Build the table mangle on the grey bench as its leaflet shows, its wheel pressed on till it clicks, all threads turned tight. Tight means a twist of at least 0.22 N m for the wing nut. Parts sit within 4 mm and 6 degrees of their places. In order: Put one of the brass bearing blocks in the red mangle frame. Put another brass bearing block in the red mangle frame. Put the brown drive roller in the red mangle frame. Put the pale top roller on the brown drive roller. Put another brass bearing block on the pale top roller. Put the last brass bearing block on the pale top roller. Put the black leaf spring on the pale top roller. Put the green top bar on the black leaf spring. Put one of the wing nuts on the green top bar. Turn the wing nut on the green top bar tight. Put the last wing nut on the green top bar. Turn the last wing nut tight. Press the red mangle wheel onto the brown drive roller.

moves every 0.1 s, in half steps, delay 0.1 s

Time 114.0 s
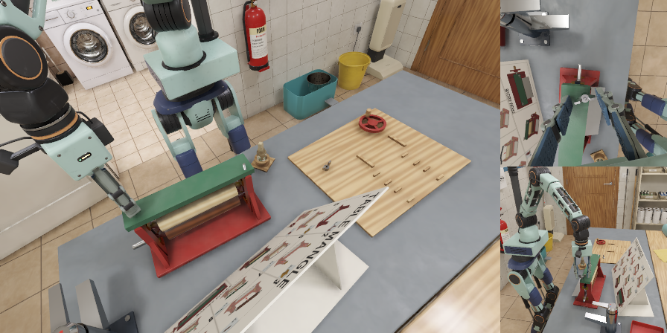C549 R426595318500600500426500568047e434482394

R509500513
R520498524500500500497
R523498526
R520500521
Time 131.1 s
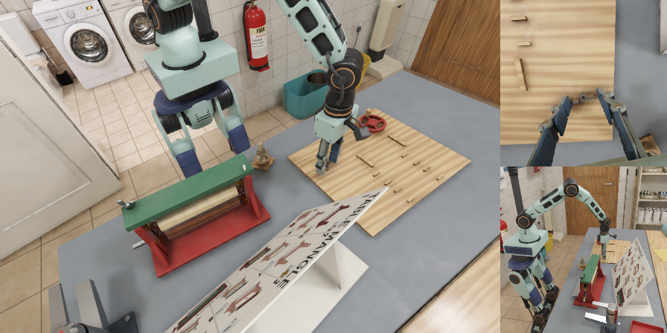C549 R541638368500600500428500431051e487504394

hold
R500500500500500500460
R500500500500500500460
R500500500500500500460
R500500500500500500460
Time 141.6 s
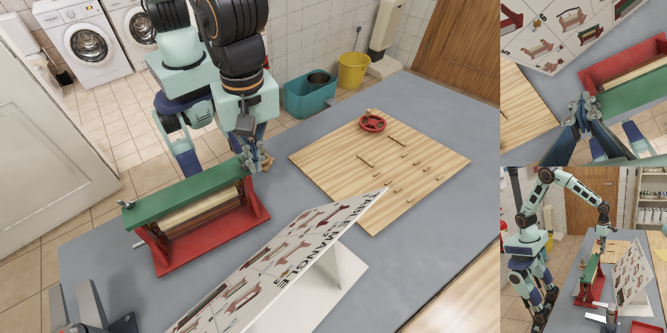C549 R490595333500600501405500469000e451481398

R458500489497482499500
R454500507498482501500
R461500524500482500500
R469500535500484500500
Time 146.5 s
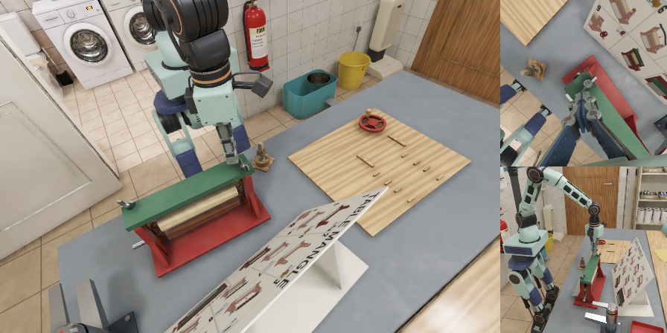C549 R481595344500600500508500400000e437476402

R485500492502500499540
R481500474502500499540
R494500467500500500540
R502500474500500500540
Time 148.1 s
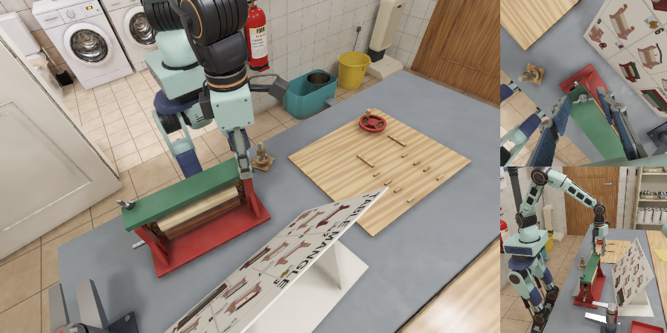C549 R486596339500600500512500401046e439480397

hold
hold
hold
R500500500500500500460
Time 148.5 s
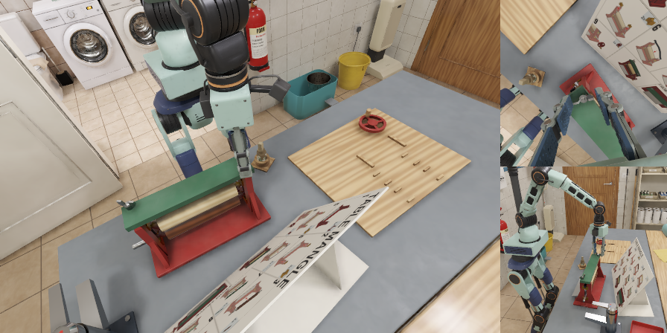C549 R486596339500600500509500400045e439480397

R500500500500500500460
R500500500500500500460
hold
hold
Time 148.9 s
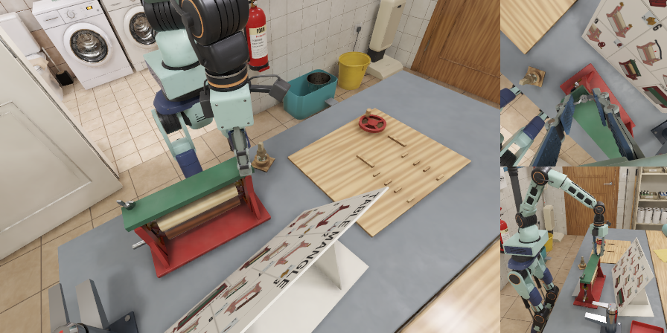C549 R486596339500600500509500400036e439480397

hold
R500500500500520500500e497500499
R500500500500556500500
R500500500500580500500
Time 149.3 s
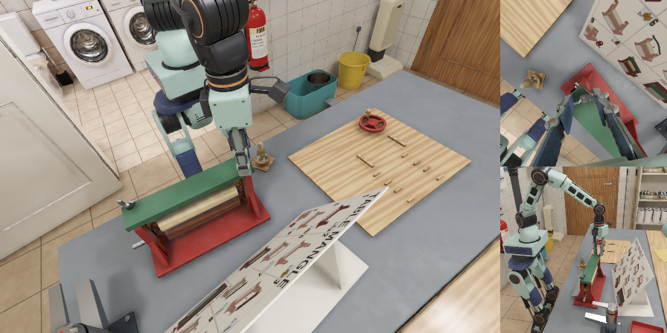C549 R486596339500600500489500401036e440479398

R500500500500588500500
R500500500500588500500
R501500502500588500500
R501500502500588500500
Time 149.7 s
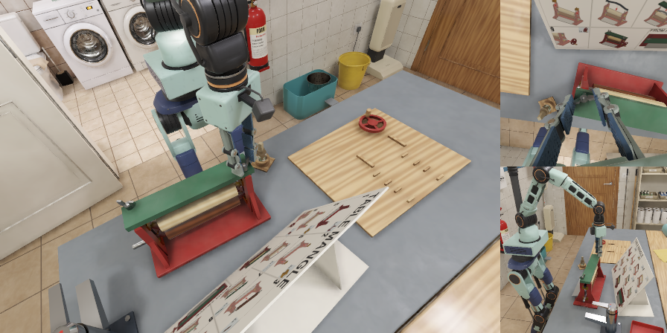C549 R486596338500600500430500429036e445478400

R501500502500588500500
R501500502500588500500
R502500504500588500500
R502500504500570500500
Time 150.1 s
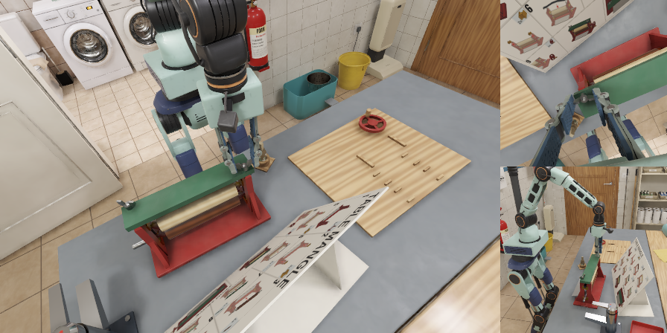C549 R485596338500600500401500487037e449477403

R504500503500534500500
R504498503500510500500
hold
hold
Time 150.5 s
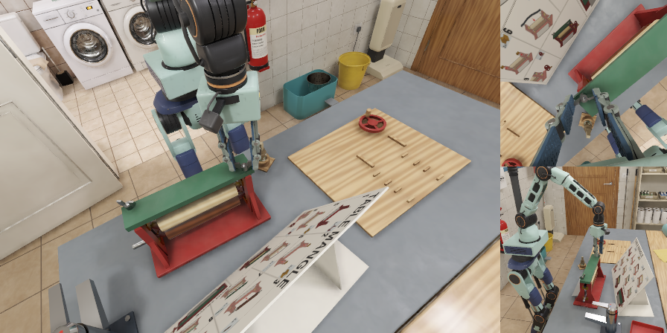C549 R485596338500600499400500502036e451477403

R504498503502502499514
hold
R504498503500500500500
hold
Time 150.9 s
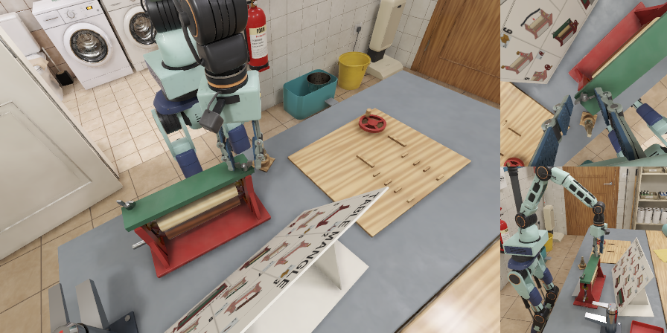C549 R486596339500600500400500503050e451477403

hold
hold
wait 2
R504474503500500500540
R514454508498500501540
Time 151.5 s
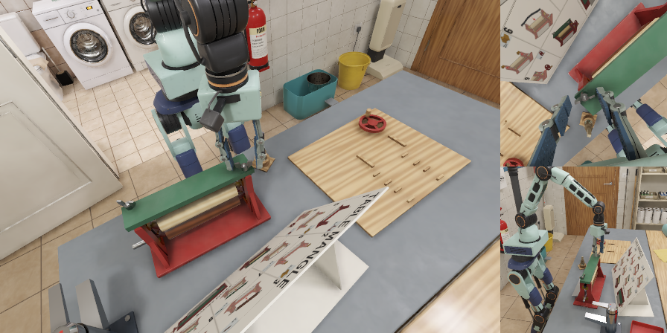C549 R486595339500600500400500503050e450476404

R541472530491504500540
R572502552485506501540
R586518562483508502530
R587520564482508501500
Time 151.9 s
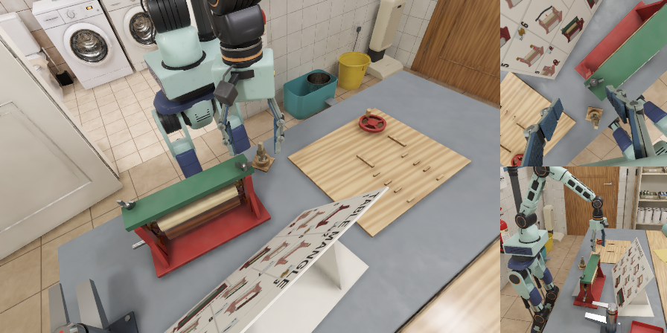C549 R497591347499600492400499506097e456473413

R584520563482508501500e538498532
R584522563482508501500
R586524562484508500500
R586524562485508501500
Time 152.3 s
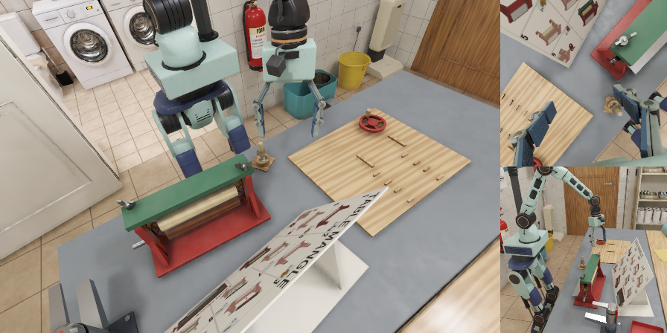C549 R516596361497598478401500512106e466473420

R586526562483508502500
R587526564483508502500
R584524563483506502500
R583524560483506502500
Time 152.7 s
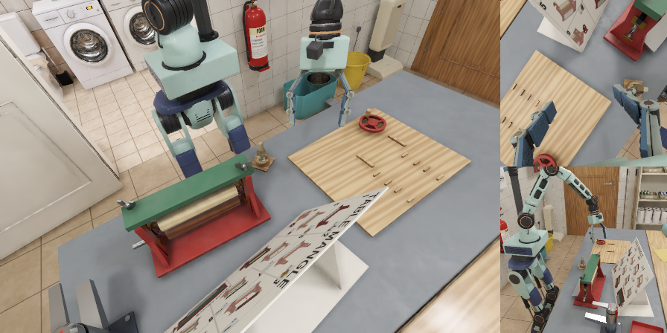C549 R535602374493594467402499518106e482478427

R586526562483508502500
R586528562481508503500
R584526563481506503500
R584524563483506502500
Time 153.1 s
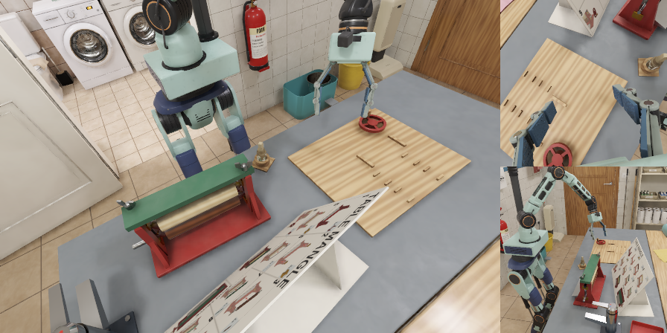C549 R553607388488588455403499524106e499489437

R584524563483508502500e571572543
R584526563482508505500
R586526562482506505500
R585526561484506504500
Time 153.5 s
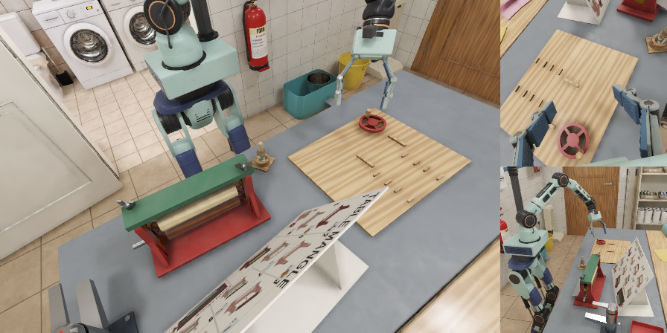C549 R572613402482581445405499530106e515508447

R574534553485506501500
R561544545486504503500
R538546527
R517538511
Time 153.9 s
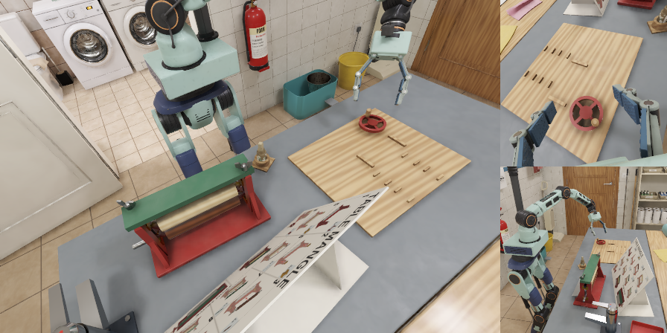C549 R587621413476574437406499535106e524534455

R504520500
hold
R502500499499500498500
hold
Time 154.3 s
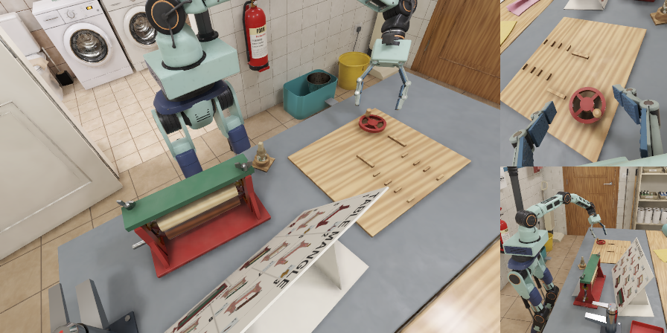C549 R588625414477574437406500534106e525536456

hold
R498520496500498500492
R496538493
R498546492500498500500
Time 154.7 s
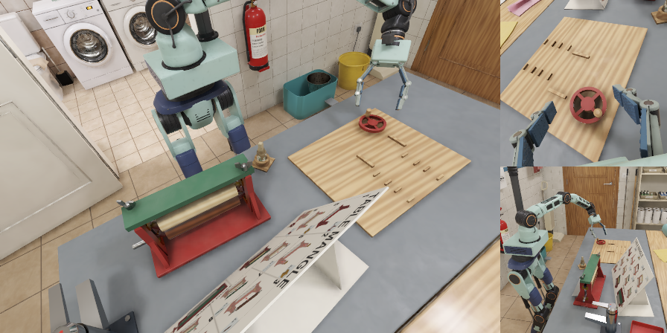C549 R588627413477574437406500534102e525538456

R499542494
R497536495
R499530494
R500524496
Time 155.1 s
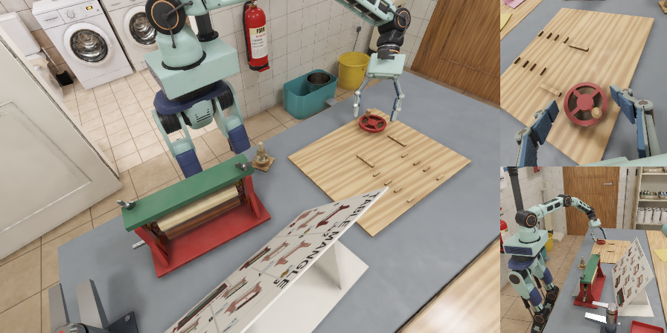C549 R588636412478574436406500533098e526543455

R498522496
R499514498
hold
hold
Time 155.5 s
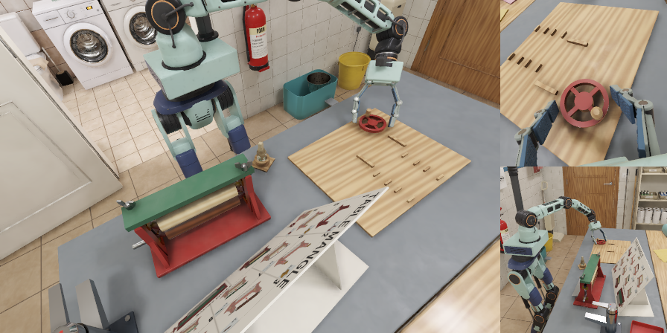C549 R587640411478574436406500533098e526545455

R501500502500500500460
R501500502500500500460
R500500500500500500460
R500500500500500500460
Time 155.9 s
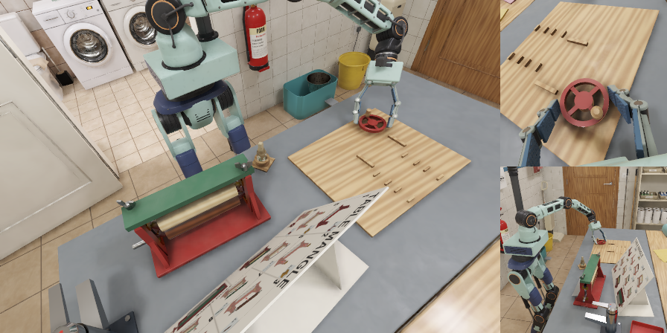C549 R587640411478574436406500533083e526546455

R500500500500500500490
R500500500500500500490
R500500500500500500490
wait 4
R500482500
